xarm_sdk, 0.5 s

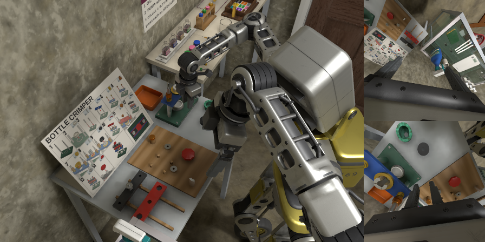R 343 -378 949, 1 0 -100, -54 84 -1, 26. L 316 119 1349, 29 0 -96, 0 100 -1, 110. Base. Camera 386 533 1953, -1 -63 -78, -100 3 0
right.set_servo_cartesian([343.4, -377.5, 948.7, -179.6, 0.4, -147.6])
right.set_gripper_position(203)
left.set_servo_cartesian([315.7, 119.3, 1349.2, -179.6, 17.0, -179.6])
left.set_gripper_position(850)
base.move(0.0, 0.0, 0.0)

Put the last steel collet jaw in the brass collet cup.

right.set_servo_cartesian([330.2, -242.9, 922.5, -180.0, 0.3, -183.7])
left.set_servo_cartesian([316.3, 119.5, 1349.0, -179.6, 17.0, -179.6])
base.move(0.0, 0.1, 0.0)
